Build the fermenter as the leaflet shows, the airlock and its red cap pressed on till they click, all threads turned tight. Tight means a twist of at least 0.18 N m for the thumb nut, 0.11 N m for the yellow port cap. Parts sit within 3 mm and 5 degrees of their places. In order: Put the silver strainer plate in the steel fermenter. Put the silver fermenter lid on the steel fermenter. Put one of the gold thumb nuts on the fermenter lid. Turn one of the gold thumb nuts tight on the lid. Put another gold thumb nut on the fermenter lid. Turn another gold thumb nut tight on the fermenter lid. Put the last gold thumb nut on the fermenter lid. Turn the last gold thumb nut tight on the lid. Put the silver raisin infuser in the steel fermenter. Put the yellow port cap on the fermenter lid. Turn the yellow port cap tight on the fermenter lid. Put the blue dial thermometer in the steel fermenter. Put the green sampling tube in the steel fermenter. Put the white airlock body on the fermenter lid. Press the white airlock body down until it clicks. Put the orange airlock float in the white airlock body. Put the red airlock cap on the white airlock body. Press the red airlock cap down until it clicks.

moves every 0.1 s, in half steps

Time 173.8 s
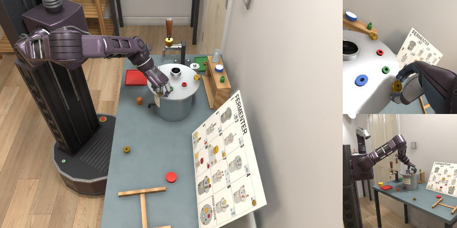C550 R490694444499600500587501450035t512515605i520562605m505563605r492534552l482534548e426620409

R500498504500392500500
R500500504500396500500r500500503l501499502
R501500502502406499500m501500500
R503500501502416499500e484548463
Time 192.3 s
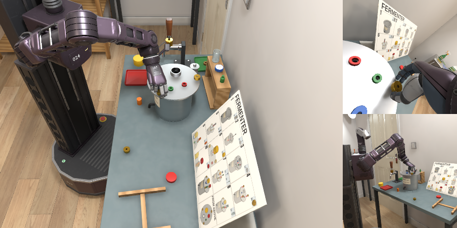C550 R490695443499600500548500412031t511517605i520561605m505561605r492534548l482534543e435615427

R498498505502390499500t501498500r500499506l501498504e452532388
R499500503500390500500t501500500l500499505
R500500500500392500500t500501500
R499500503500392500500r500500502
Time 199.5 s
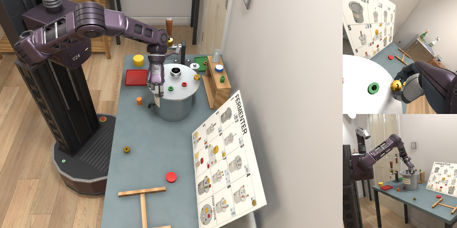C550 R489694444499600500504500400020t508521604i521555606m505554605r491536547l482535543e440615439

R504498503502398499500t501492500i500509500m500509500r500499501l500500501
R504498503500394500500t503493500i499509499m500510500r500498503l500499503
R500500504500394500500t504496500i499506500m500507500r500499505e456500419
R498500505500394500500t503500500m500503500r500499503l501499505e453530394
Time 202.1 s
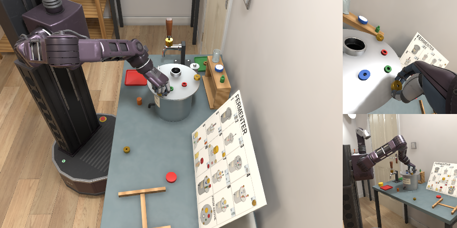C550 R490694444499600500592500460019t512522604i520554605m505555605r492534554l482533549e426620409

R499498503499530498500i499491497m500490496l501500498
R501498502500528500500t503519494i498491497m500489496r500500498l501500498
R501498502500528500500t504521493i498490497m500488495r500500498
R498498501500528500500t506524492i498489497m499487495r500500498l500500498
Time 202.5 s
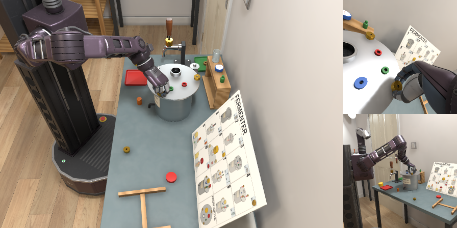C550 R490694444500600500584500445019t509522604i520553605m505554605r492534552l483533547e428620412

R498498501498528501500t507525491i498489496r500500498l500500498
R498498501498528501500t508524491r500500498
R498498501500528500500t509524491r500500498l500500498
R498498501500522500500
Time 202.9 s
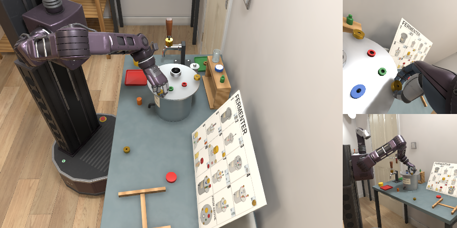C550 R490694444500600500570500429017t508523604i521553605m505553605r492534549l482533544e431620416

R499498503500514500500
R501498502500510500500t511524491i497488496r500501499l500501499
R501498502500510500500
R499498503500510500500
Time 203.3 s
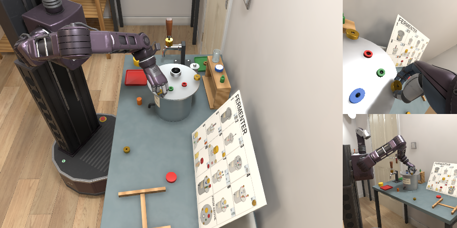C550 R490694444500600500565501424017t508523604i521552605m505553605r492534548l482534543e432620417

R499498503500510500500t513524491r500501499l500501499
hold
R499498503500500500500
hold
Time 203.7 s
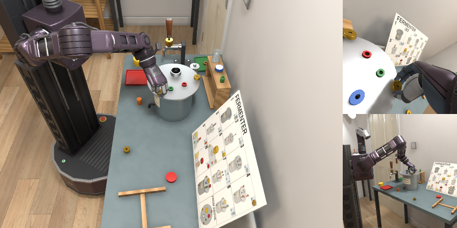C550 R489694444500600500564501423017t508524604i521553605m505553605r492535547l482535543e433620418

Rt514524490r499501499
hold
Rt515525490i496487495
hold
R502500504500504500500
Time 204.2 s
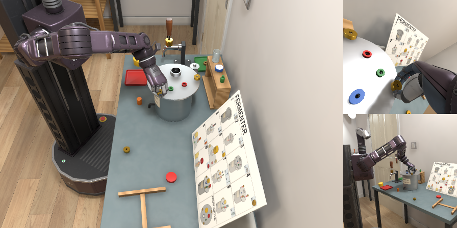C550 R489694444500600500564501423017t509523604i520553605m505553605r491536547l482535542e432620417

R502502504500506500500e504492513
R502502504499506498500e504488518
R502504504498506501500e503486521
R502504504500512500500t515525490e507494519
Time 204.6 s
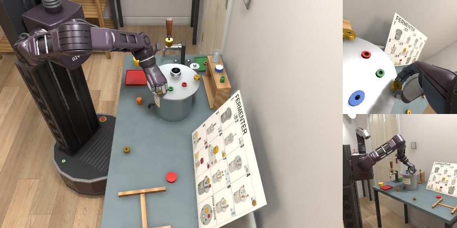C550 R489695444500600500562500421017t509523604i519553605m505552605r491536547l482535542e433618420

R502504504500520500500
R502504504500526500500e512498525
R502504504501530502500e513490536
R502504504500524500500
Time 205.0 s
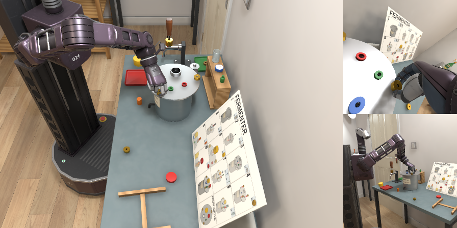C550 R489695444500600500550500413017t509523604i519553605m505553605r491536547l482535542e434616424

hold
hold
Rt513524490i498488495
R502502504501496502500t508512497i499494498m500495498
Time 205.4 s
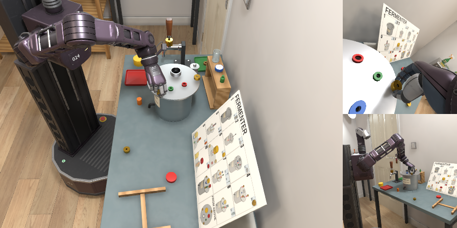C550 R489695444501600500546500411017t509523604i519553605m505553605r491536547l482535542e435616426

R502500504501488502500t500499500i500501500m500501500
R502500504500482500500t500498500i500502500m500502500
R502498504500480500500t501496500i500504500m500504500
R499498503498482501500t503493500i500509500m500509500r500499502l500500501
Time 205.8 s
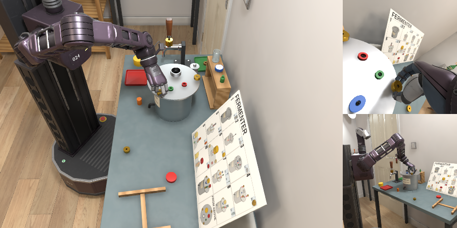C550 R490694444500600500556500417024t509520604i519556605m505556605r491536547l482535542e434615424

R499498503500484500500t504493500m500509500r500499503l500499503
R501498502500488500500t503496500i500505500m500506500r501497504l501498505e494494496
Rt502500500m500502500r500499505l501499503
hold
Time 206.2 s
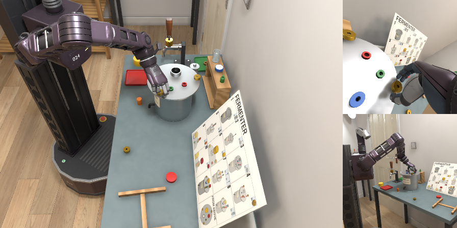C550 R490694444500600500562500421035t512515604i519563605m505563605r492534552l482533547e432615423

Rr500500503l500500501
R498500501
Rr500500502l500500501
Rl500500501
Rl500500501
R499496503r500500501l500500501
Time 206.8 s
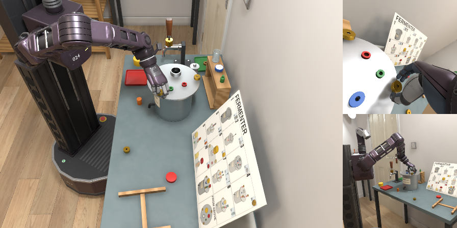C550 R490694444500600500562500421034t512516604i519563605m505563605r492534555l482533548e432615423

R499484503500498500500l501500501
R499470503l501500501
R499462503
R499462503l500500501
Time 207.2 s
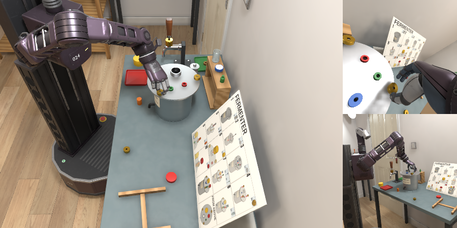C550 R490690444500600500562500422034t512516604i519563605m505563605r492534555l482533549e430612423

R499468503
R501476502
hold
R499494503
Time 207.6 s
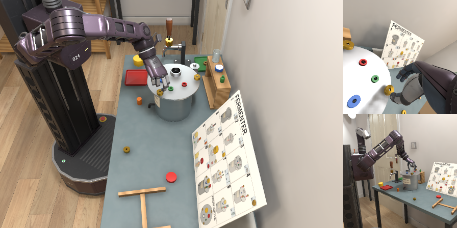C550 R490685444500600500562500422034t512516604i519563605m505563605r492534556l482533550e429610422

hold
hold
hold
R489512486500492500500t500497500i500503500m500502500
R474528470500482500500
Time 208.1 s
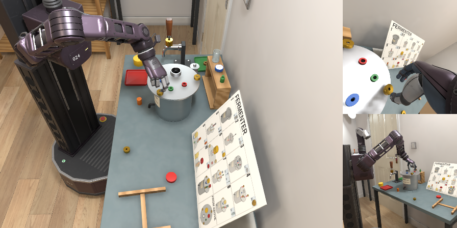C550 R488686442500600500565500424036t512515604i519564605m505564605r492534556l482533550e428610421

R457544452500470500500
R448552443500464500500
R443558439500460500500e441558393
R441560438500458500500e427590378
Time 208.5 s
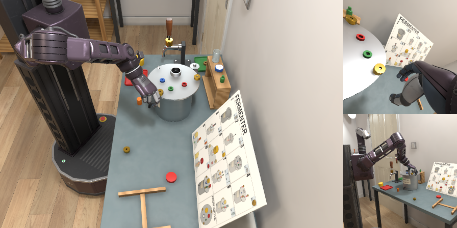C550 R479697431500600500582500442040t512513604i519566605m505565605r492534556l482533550e419616406

R442560435500458500500e412610378
R442560435500460500500e400602400
R443560437500460500500e389600418
R443560437500458500500e380594436
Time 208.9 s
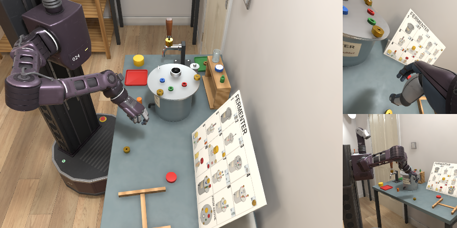C550 R467709418500600500595500468040t512513604i519566605m505565605r492534556l482533550e400636385

R446560440499460498500e385582456
R450560444499462498500e401566475
R461560457500466500500e424556486
R472556469500472500500e450540493
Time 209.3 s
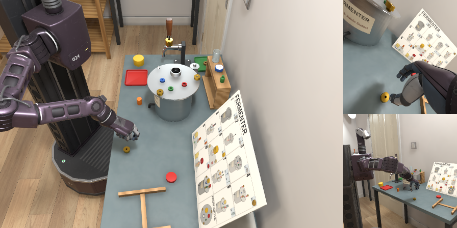C550 R458721407500600501600500492040t512513604i519566605m505565605r492534556l482533550e381651379

R485546483498478501500e476524496
R492536493498484501500
R497522499
R498508501500496500500
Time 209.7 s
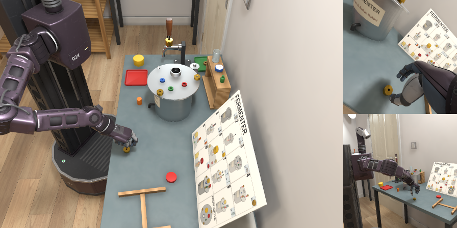C550 R456727405500600500600500501040t512513604i519566605m505565605r492534556l482533550e378654378

hold
R501498502
R501500502
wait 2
R499518503
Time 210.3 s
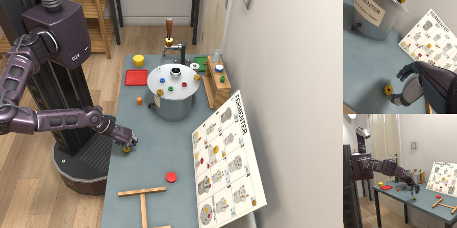C550 R456727405500600500600500502040t512513604i519566605m505565605r492534556l482533550e378655378

R501538502
R501546502e503538501
R502542504e503536501
R499534503e505526502
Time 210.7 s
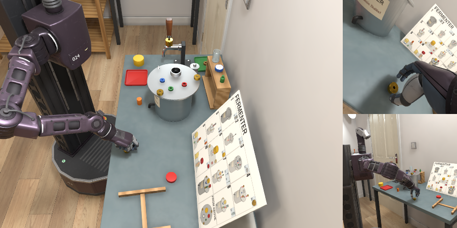C550 R457735405500600500600500502040t512513604i519566605m505565605r492534556l482533550e379660379

R499524503
hold
R501504502
hold
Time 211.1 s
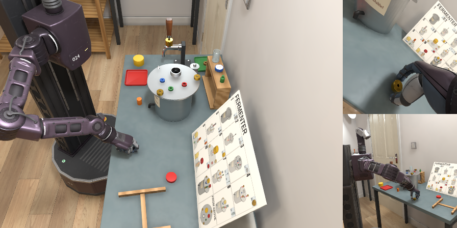C550 R456738405500600500600500502040t512513604i519566605m505565605r492534556l482533550e380662379

hold
hold
Rt500505500i500496500m500495500
hold
Ri500496500
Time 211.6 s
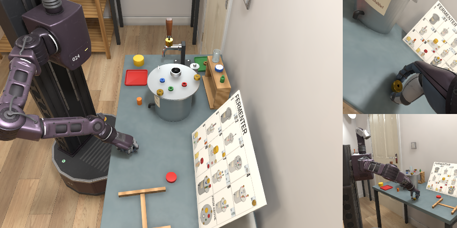C550 R457738405500600500600500502032t512517604i519562605m505561605r492534556l482533550e380662379

Rt500504500i500496500m500495500
Ri500496500m500495500
Rt500503500i500496500
Rt500503500i500496500m500495500
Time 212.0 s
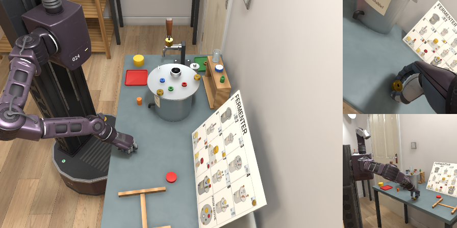C550 R457738405500600500600500502025t512520604i519558605m505556605r492534556l482533550e380662379

Rt500503500i500496500m500495500
Rt500503500i500496500
Rt500499500i500496500m500501499
Ri500496500
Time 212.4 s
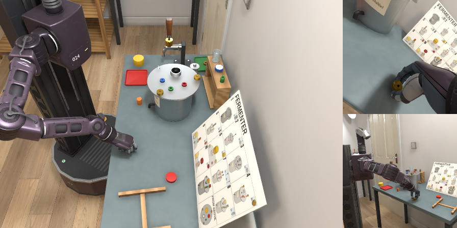C550 R457738405500600500600500502022t512519604i520554605m505554605r492534556l482533550e380662379

Rt501505499i500499500m500497499
Rt501511498i500498499m500494499r500500498l500500498
Ri500499499l501500498
Rt501508499m500496499r500500497
